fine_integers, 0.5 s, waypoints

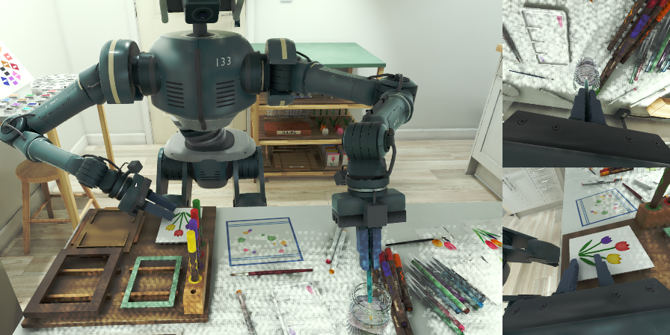R 274 -83 39, 0 83 -56, 100 0 0, 30. L 595 316 148, 31 7 -95, -2 100 7, 7. Base. Camera 1084 92 601, -88 4 -48, 4 100 0
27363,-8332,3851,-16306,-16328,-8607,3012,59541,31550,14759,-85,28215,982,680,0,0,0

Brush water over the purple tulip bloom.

27335,-8438,3428,-16396,-16365,-8460,3013,58237,31151,18662,-77,28220,984,49,-5,-1,-1
